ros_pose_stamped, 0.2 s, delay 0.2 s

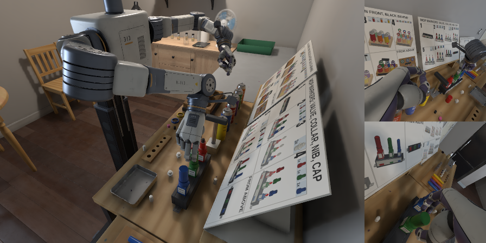R 521 -237 153, 0 0 -100, 14 -99 0, 36, tips 14 21 124, 23 72 125, 6 73 125, -10 40 66, -21 39 60. L 456 154 284, -26 -72 -64, -94 34 0, 0, tips 33 -78 95, 28 -110 121, 5 -40 64, -9 -38 59, -22 -37 55. Base. Camera 684 -635 601, -37 71 -60, 89 46 -1
right_pose: {position: {x: 0.5206, y: -0.2365, z: 0.1529}, orientation: {x: -0.998, y: -0.068, z: 0.000, w: 0.001}}
right_gripper: {position: 0.0361}
right_thumb: {thumb_x: 0.0143, thumb_y: 0.0212, thumb_z: 0.1239}
right_index: {index_x: 0.0231, index_y: 0.0720, index_z: 0.1248}
right_middle: {middle_x: 0.0058, middle_y: 0.0725, middle_z: 0.1251}
right_ring: {ring_x: -0.0098, ring_y: 0.0402, ring_z: 0.0656}
right_little: {little_x: -0.0213, little_y: 0.0391, little_z: 0.0596}
left_pose: {position: {x: 0.4558, y: 0.1535, z: 0.2839}, orientation: {x: 0.519, y: -0.743, z: 0.243, w: 0.346}}
left_gripper: {position: 0.0000}
left_thumb: {thumb_x: 0.0330, thumb_y: -0.0781, thumb_z: 0.0946}
left_index: {index_x: 0.0284, index_y: -0.1104, index_z: 0.1214}
left_middle: {middle_x: 0.0053, middle_y: -0.0405, middle_z: 0.0643}
left_ring: {ring_x: -0.0095, ring_y: -0.0378, ring_z: 0.0587}
left_little: {little_x: -0.0218, little_y: -0.0372, little_z: 0.0547}
base: {forward: 0.0000, left: 0.0000, turn_left: 0.000}

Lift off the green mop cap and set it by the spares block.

right_pose: {position: {x: 0.5205, y: -0.2365, z: 0.1472}, orientation: {x: -0.997, y: -0.072, z: -0.001, w: 0.001}}
right_gripper: {position: 0.0283}
right_thumb: {thumb_x: 0.0153, thumb_y: 0.0252, thumb_z: 0.1239}
right_index: {index_x: 0.0241, index_y: 0.0690, index_z: 0.1248}
right_middle: {middle_x: 0.0058, middle_y: 0.0675, middle_z: 0.1251}
right_ring: {ring_x: -0.0099, ring_y: 0.0402, ring_z: 0.0657}
right_little: {little_x: -0.0208, little_y: 0.0388, little_z: 0.0597}
left_pose: {position: {x: 0.4556, y: 0.1535, z: 0.2840}, orientation: {x: 0.519, y: -0.743, z: 0.243, w: 0.346}}
left_thumb: {thumb_x: 0.0331, thumb_y: -0.0781, thumb_z: 0.0946}
left_index: {index_x: 0.0284, index_y: -0.1106, index_z: 0.1212}
left_middle: {middle_x: 0.0054, middle_y: -0.0405, middle_z: 0.0642}
left_ring: {ring_x: -0.0096, ring_y: -0.0375, ring_z: 0.0582}
left_little: {little_x: -0.0219, little_y: -0.0371, little_z: 0.0545}
base: {forward: 0.0000, left: 0.0001, turn_left: 0.000}
